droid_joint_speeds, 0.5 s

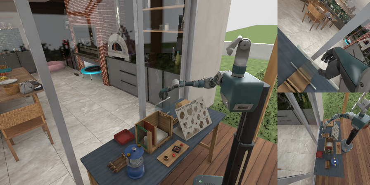R joints -3 60 2 97 34 -55 38, 515 -494 1010, 11 -6 -99, 90 -41 13, 30, tips 15 25 124, 21 70 125, 4 69 125, -12 70 122, -28 72 109. Torso joints 860. Base. Camera 551 1032 1803, 13 -89 -43, -99 -12 -5

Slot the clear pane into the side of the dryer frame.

[-0.01, -0.06, -0.02, -0.08, -0.03, 0.07, 0.00, 0.69, 0.000, 0.000, 0.000, 0.000, 0.000, 0.000, 0.000, 0.000, 0.000, 0.000, 0.000, 0.000, 0.000, 0.000, 0.000, 0.000, 0.000, 0.000, 0.000]
